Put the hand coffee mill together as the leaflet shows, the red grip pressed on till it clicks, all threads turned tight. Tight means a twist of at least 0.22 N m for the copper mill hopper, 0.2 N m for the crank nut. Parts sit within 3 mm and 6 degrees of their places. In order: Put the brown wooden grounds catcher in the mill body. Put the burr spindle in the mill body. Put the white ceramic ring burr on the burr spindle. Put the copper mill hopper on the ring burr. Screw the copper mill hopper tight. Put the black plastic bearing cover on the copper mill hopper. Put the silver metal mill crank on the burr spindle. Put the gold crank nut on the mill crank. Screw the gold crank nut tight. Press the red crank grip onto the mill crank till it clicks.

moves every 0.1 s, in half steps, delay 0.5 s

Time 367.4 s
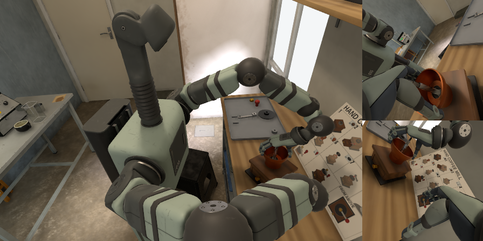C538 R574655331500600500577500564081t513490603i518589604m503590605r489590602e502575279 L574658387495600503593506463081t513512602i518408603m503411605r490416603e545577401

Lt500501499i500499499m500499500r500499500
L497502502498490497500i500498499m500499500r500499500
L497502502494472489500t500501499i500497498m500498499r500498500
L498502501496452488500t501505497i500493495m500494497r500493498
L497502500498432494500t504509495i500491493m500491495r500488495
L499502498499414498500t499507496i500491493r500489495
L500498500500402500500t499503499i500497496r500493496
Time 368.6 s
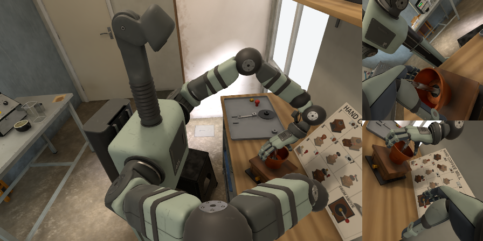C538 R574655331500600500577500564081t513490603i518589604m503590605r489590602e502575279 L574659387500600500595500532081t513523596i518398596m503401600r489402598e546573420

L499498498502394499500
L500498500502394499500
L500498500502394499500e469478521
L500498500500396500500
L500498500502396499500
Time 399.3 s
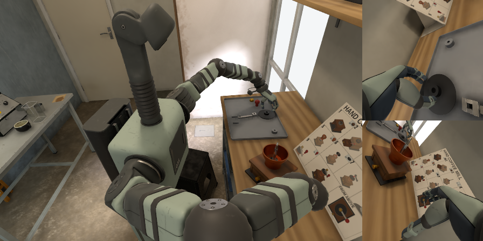C538 R574655331500600500577500564081t513490603i518589604m503590605r489590602e502575279 L606684496500600500416500555043t513488604i520433605m505433605r492466556e529606482

L496508498
hold
L496498498
hold
hold
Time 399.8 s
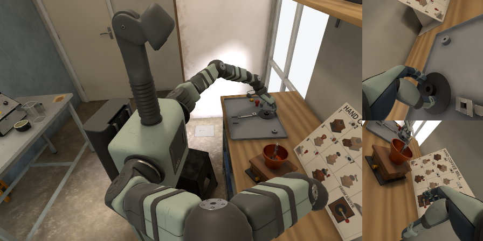C538 R574655331500600500577500564081t513490603i518589604m503590605r489590602e502575279 L606689496500600500416500555043t513488604i520433605m505433605r492466556e529609482

Lt500496500i500503500m500503500
Lt500493500i500507500m500507500
Lt500490500i500510500m500510500
Lt500489500i500511500m500511500
Lt500499500i500501500m500501500
Lt500494499i500503499m500502499r500500499
Lt501490497i499504499m500504498r500500497
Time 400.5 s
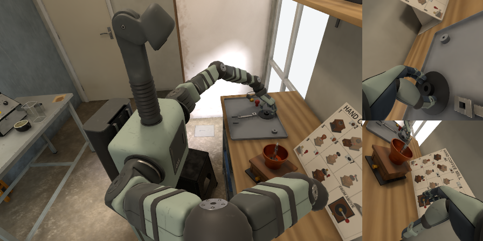C538 R574655331500600500577500564081t513490603i518589604m503590605r489590602e502575279 L606690496500600500416500555040t513487604i520434605m505434605r492466556e529609482

Lt501485496i499508498m500508498
hold
Lt500488497r500500498
Lr500500498
Lr500500498
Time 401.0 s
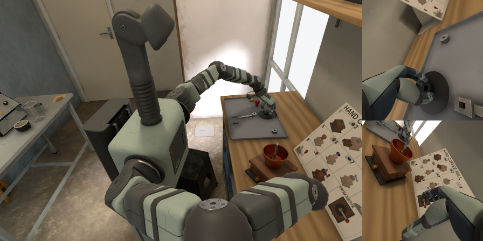C538 R574655331500600500577500564081t513490603i518589604m503590605r489590602e502575279 L606690496500600500416500555024t513479605i520443605m505442605r492466556e529609482

Lr500500498
hold
Lr500500498
hold
hold
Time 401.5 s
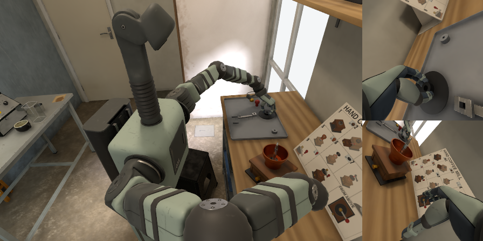C538 R574655331500600500577500564081t513490603i518589604m503590605r489590602e502575279 L606690496500600500416500555020t513477604i520445605m505443605r492466551e529609482

L496484498r500499499
L496472498
L496464495
L493462488
L490454470500502500500r500499499
L484446449500506500500
L476438425500508500500
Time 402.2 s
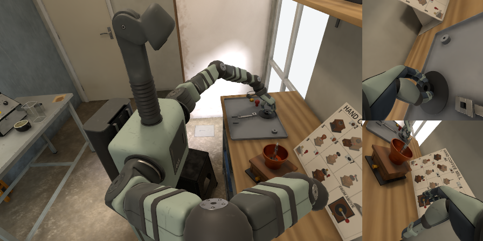C538 R574655331500600500577500564081t513490603i518589604m503590605r489590602e502575279 L606688496500600500416500555020t513477604i520445605m505443605r492466548e529608482

L471434409500508500500
L466428400500508500500e470422487
L466426393500510500500e481412469
L466426390500510500500e491404449
L466426390498510501500e498402431
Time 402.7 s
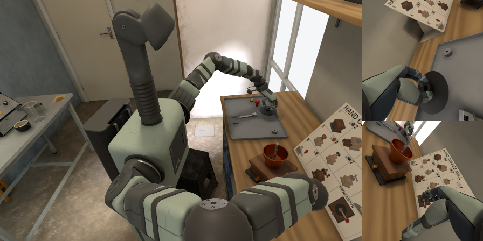C538 R574655331500600500577500564081t513490603i518589604m503590605r489590602e502575279 L603675486500600500418500558020t513477604i520445605m505443605r492465547e523594484

L466426390498510501500e498406418
L466428390498510501500e498412408
L466428390500510500500e497420397
L466428390500510500500e491430386
L467434391500510500500e490444382
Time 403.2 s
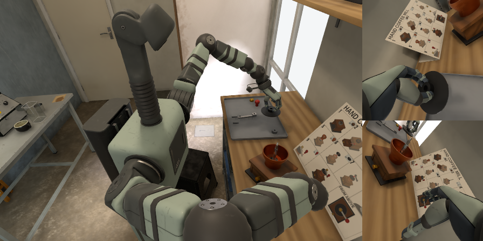C538 R574655331500600500577500564081t513490603i518589604m503590605r489590602e502576279 L595656458501600501424500564020t513477604i520445605m505443605r492465547e517570474

L467446394498510501500e492456378
L466460393498510501500t501488497m499507497r499499499e493470385
L465474388498512501500e485482408
L464488384500512500500e481488429
L463498380499512498500
